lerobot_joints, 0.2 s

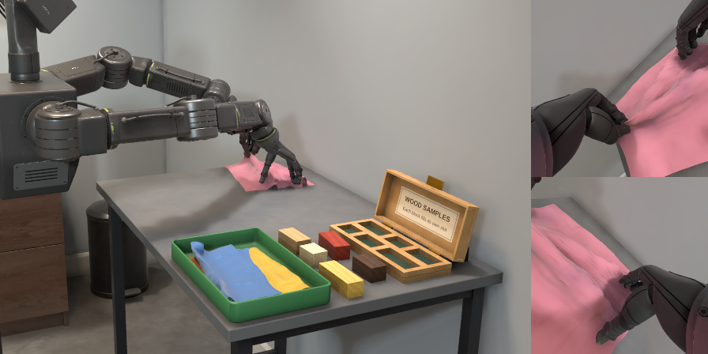R joints 90 -1 -105 41 -104 60 -126, 695 0 817, -10 1 -99, 99 -8 -10, 81, tips 12 -8 104, 17 88 105, 4 87 105, -11 88 102, -23 84 88. L joints 101 28 -118 66 83 -42 41, 703 176 846, 2 0 -100, -99 11 -2, 0, tips 15 -32 104, 18 -43 106, 4 -44 103, -11 -38 102, -23 -40 92. Torso joints 593. Base. Camera -279 -1697 1412, 46 84 -29, 88 -48 2
{"right_j1.pos": 90.2, "right_j2.pos": -1.3, "right_j3.pos": -104.6, "right_j4.pos": 40.7, "right_j5.pos": -103.7, "right_j6.pos": 60.0, "right_j7.pos": -125.8, "right_grip.pos": 100, "right_thumb_x.pos": 12.5, "right_thumb_y.pos": -8.3, "right_thumb_z.pos": 103.9, "right_index_x.pos": 17.4, "right_index_y.pos": 87.5, "right_index_z.pos": 104.7, "right_middle_x.pos": 3.5, "right_middle_y.pos": 87.0, "right_middle_z.pos": 105.0, "right_ring_x.pos": -10.9, "right_ring_y.pos": 88.0, "right_ring_z.pos": 101.7, "right_little_x.pos": -23.3, "right_little_y.pos": 84.4, "right_little_z.pos": 87.6, "left_j1.pos": 101.2, "left_j2.pos": 27.9, "left_j3.pos": -117.8, "left_j4.pos": 66.4, "left_j5.pos": 83.3, "left_j6.pos": -41.8, "left_j7.pos": 41.5, "left_grip.pos": 0, "left_thumb_x.pos": 14.6, "left_thumb_y.pos": -31.7, "left_thumb_z.pos": 103.8, "left_index_x.pos": 18.3, "left_index_y.pos": -42.6, "left_index_z.pos": 105.7, "left_middle_x.pos": 4.3, "left_middle_y.pos": -44.0, "left_middle_z.pos": 103.0, "left_ring_x.pos": -10.6, "left_ring_y.pos": -38.3, "left_ring_z.pos": 102.3, "left_little_x.pos": -22.8, "left_little_y.pos": -39.9, "left_little_z.pos": 91.9, "t1.pos": 592.6, "forward.pos": 0.0, "left.pos": 0.0, "turn_left.pos": 0.0}

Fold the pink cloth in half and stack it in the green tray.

{"right_j1.pos": 89.2, "right_j2.pos": -1.6, "right_j3.pos": -102.6, "right_j4.pos": 39.3, "right_j5.pos": -105.3, "right_j6.pos": 60.5, "right_j7.pos": -126.9, "right_grip.pos": 100, "right_thumb_x.pos": 12.5, "right_thumb_y.pos": -8.5, "right_thumb_z.pos": 104.2, "right_index_x.pos": 17.3, "right_index_y.pos": 87.7, "right_index_z.pos": 105.2, "right_middle_x.pos": 3.0, "right_middle_y.pos": 91.4, "right_middle_z.pos": 104.7, "right_ring_x.pos": -10.8, "right_ring_y.pos": 88.0, "right_ring_z.pos": 101.7, "right_little_x.pos": -23.8, "right_little_y.pos": 86.9, "right_little_z.pos": 86.1, "left_j1.pos": 101.1, "left_j2.pos": 27.8, "left_j3.pos": -117.8, "left_j4.pos": 66.2, "left_j5.pos": 83.4, "left_j6.pos": -41.8, "left_j7.pos": 41.4, "left_grip.pos": 0, "left_thumb_x.pos": 17.5, "left_thumb_y.pos": -64.7, "left_thumb_z.pos": 84.8, "left_index_x.pos": 14.6, "left_index_y.pos": -19.4, "left_index_z.pos": 93.3, "left_middle_x.pos": 3.4, "left_middle_y.pos": -40.8, "left_middle_z.pos": 101.4, "left_ring_x.pos": -10.3, "left_ring_y.pos": -38.5, "left_ring_z.pos": 102.2, "left_little_x.pos": -23.5, "left_little_y.pos": -40.5, "left_little_z.pos": 91.9, "t1.pos": 593.2, "forward.pos": 0.0, "left.pos": 0.0, "turn_left.pos": 0.0}
